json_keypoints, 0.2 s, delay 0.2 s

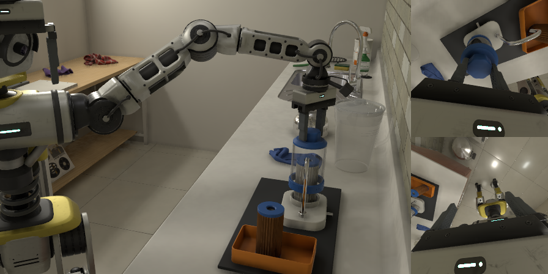R 337 54 477, 0 0 -100, 0 -100 0, 110. L 181 734 239, 0 0 -100, 23 -97 0, 48. Base. Camera 1099 90 647, -87 33 -36, 36 93 0
{"right": {"points": [337.3, 53.5, 597.2, 337.3, 118.5, 477.2, 337.3, -11.5, 477.2]}, "left": {"points": [181.3, 734.0, 359.2, 189.0, 701.1, 239.1, 173.3, 767.4, 239.2]}, "base": [0.0, 0.0, 0.000]}

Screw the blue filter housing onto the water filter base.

{"right": {"points": [337.1, 53.1, 597.2, 337.1, 118.2, 477.3, 337.1, -11.8, 477.2]}, "left": {"points": [181.0, 733.4, 322.6, 187.4, 705.9, 202.5, 174.2, 761.5, 202.6]}}
